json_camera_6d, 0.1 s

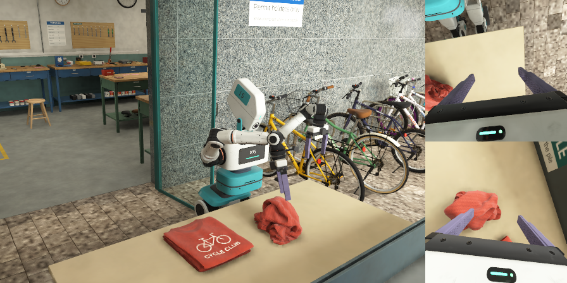R 330 239 1685, 19 98 8, -3 9 -100, 128. L 583 70 2109, -2 95 30, 81 -16 56, 128. Base. Camera 1741, 2 -95 -30
{"right": {"position": [0.330, 0.239, 1.685], "rotation": [0.982, -0.185, -0.044, -0.028, 0.091, -0.995], "gripper": 0.128}, "left": {"position": [0.583, 0.070, 2.109], "rotation": [-0.585, -0.255, 0.770, 0.811, -0.159, 0.563], "gripper": 0.128}, "base": [0.000, 0.000, 0.000]}

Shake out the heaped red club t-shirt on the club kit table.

{"right": {"position": [0.335, 0.251, 1.675], "rotation": [0.961, -0.191, -0.199, -0.183, 0.098, -0.978], "gripper": 0.128}, "left": {"position": [0.583, 0.070, 2.109], "rotation": [-0.585, -0.255, 0.770, 0.811, -0.158, 0.563], "gripper": 0.128}, "base": [0.000, 0.000, 0.000]}
